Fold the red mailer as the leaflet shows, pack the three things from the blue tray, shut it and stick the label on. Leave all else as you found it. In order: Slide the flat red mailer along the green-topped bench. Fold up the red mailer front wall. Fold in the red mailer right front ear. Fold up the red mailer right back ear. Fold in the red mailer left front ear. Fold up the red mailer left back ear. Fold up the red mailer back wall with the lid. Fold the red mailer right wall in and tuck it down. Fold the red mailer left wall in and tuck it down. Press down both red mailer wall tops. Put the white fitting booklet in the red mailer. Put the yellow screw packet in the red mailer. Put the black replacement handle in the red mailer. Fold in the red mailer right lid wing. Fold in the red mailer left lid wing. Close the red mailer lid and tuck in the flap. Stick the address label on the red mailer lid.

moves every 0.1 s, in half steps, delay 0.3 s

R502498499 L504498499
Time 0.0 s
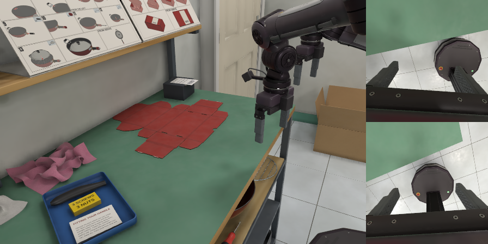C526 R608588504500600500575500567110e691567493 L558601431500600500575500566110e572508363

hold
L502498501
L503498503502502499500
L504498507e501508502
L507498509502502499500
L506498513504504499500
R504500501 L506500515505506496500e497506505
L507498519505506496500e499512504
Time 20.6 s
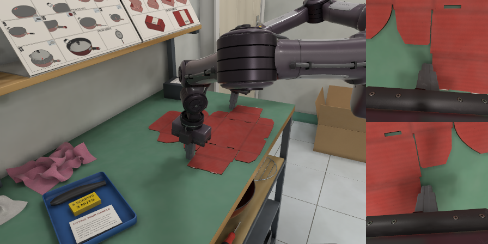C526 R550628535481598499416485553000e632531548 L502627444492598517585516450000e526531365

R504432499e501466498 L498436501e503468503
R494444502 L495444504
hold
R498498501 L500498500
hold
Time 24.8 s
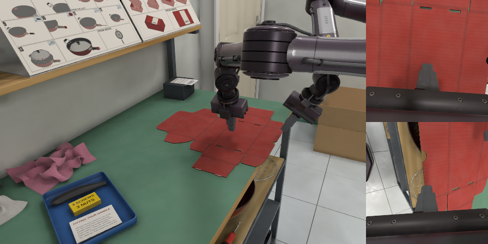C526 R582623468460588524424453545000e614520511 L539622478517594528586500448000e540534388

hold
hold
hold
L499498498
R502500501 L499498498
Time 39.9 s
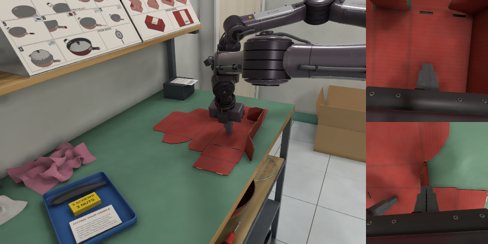C526 R537613516491598483545519587000e615527516 L537626483517594531588500452000e541538392

hold
R503500497500498500500 L503512495498498501500
R512496482501486504500 L508476483494486500500
R522490467504472507500e525478522 L514434467489472497500
R527486457505466509500 L518404462487466499500
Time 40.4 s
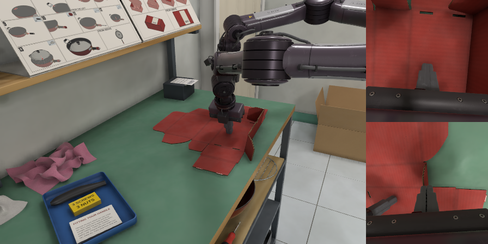C526 R537613516492598483545519587000e615527516 L537626483517594530588500452000e541538392

R531486454503466510500 L524406452487466499500e498450471
R527494457503466510500 L531434435487466498500e495468460
R524500460505466509500 L540464420488466495500e495482445
R520504461505466511500 L545486408489468497500e497480438
R521508463503466510500 L549498403489468497500e500484435
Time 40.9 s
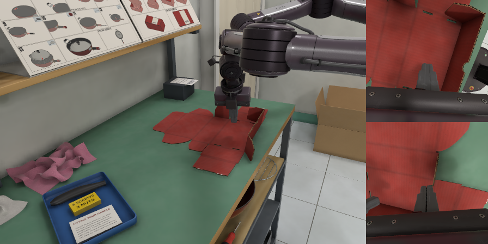C526 R543611507489598484519518597000e624522523 L541608473510596525597495478000e539528381

R519508465503466510500 L545510410490466494500
R519512463503466512500 L536528421490466494500e501504454
R517512466505466511500 L514554448492464494500e500510477
R518514468505468509500 L497572474495466495500e496526495
R517518470503468510500 L494554487497480497500e498522501
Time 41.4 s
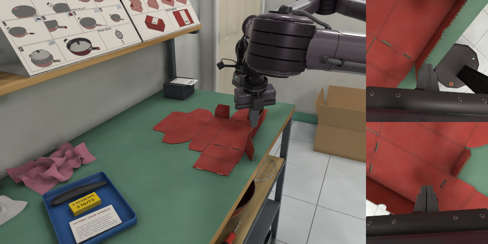C526 R548612497485597483485514598000e629521526 L553607449507598518599491510000e539525364

R515520473503466510500 L499518496499494498500
R516524477505466509500
R515534479507466509500e488504495 L504496499
R512544484508466506500
R507544490506468507500
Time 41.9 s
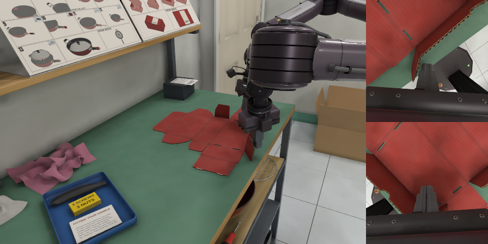C526 R552617489481596481454508588000e630522527 L553618444507598516595488530000e539528362

R505536495503480503500
R504522499
R504518499
R504522499 L498500499500498500500
L480502489498484499500
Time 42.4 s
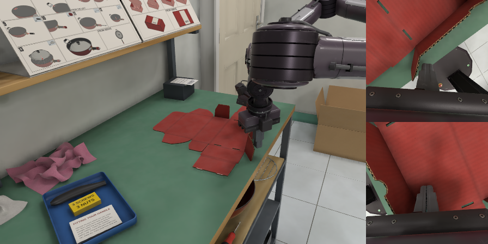C526 R554627486481596481432501574000e627524526 L553618443507598516595488529000e538528362

L461502480495472497500
L449508488498468494500
L440514502502466491500
L445518520504466491500
L456520535506466490500
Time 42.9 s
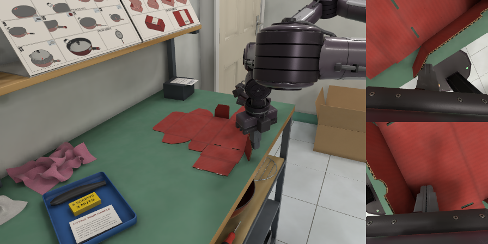C526 R554627486481596482432500574000e627524526 L548618441506599515590488543000e539529359

L473522551506468490500
L488520562504466491500
R504522499 L506514559503466489500
L521506550503466489500
L534500538503468489500
